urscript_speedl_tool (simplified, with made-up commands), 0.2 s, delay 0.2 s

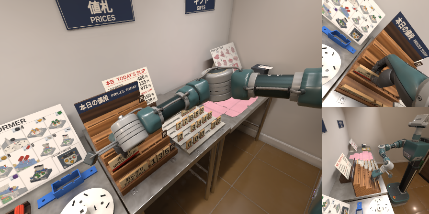R -178 423 364, -1 99 12, -64 -10 77, 3, tips 15 37 124, 24 54 125, 6 55 125, -10 42 56, -22 41 51. Base. Camera 519, -5 54 84, 100 9 0

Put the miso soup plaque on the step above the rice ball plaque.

speedl(in_tool([-0.003, 0.001, 0.002, 0.00, 0.00, 0.00]), a=5)
rq_move(255)
set_thumb([0.000, 0.000, 0.000])
set_index([0.000, 0.000, 0.000])
set_middle([0.000, 0.000, 0.000])
set_ring([0.000, 0.000, 0.000])
set_little([0.000, 0.000, 0.000])
set_base([0.000, 0.000, 0.00])
